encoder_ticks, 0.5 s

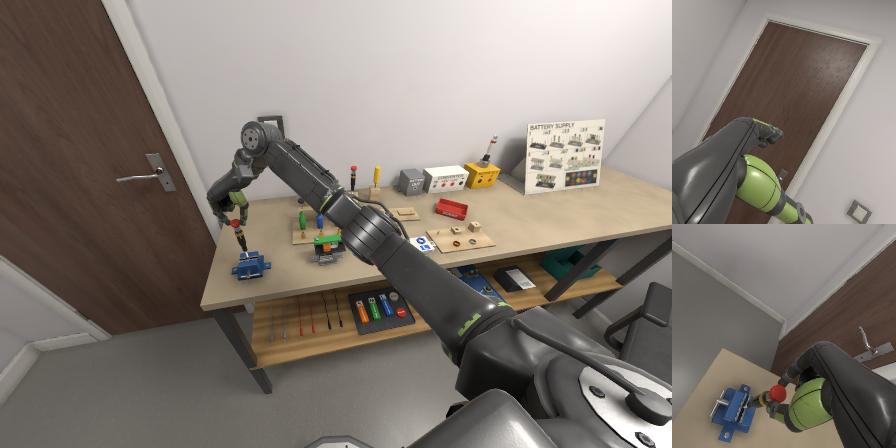R joints 77 3 -39 53 67 -86 -33, 612 15 1036, 1 1 -100, 34 94 1, 11, tips 18 28 125, 15 63 126, 7 45 69, -10 41 62, -21 41 56. L joints 42 72 10 142 49 -69 113, 413 274 1334, 78 -61 -16, -62 -68 -40, 96, tips 15 12 123, 21 -106 124, 4 -106 125, -13 -107 122, -28 -104 102. Torso joints 408. Base. Head -25 39. Camera 101 -33 1388, 70 -32 -63, -42 -91 0
2926,2081,1599,2649,2808,1069,1671,11,18,28,125,15,63,126,7,45,69,-10,41,62,-21,41,56,2521,2866,2163,3661,2602,1262,3331,96,15,12,123,21,-106,124,4,-106,125,-13,-107,122,-28,-104,102,408,0,0,2048,1768,2493

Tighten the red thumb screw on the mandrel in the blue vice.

2926,2081,1599,2648,2807,1069,1671,6,0,32,124,32,58,126,7,45,69,-10,41,62,-22,41,55,2520,2866,2163,3660,2601,1262,3330,96,15,12,123,21,-106,124,4,-106,125,-13,-107,122,-28,-104,102,408,0,0,2048,1768,2493
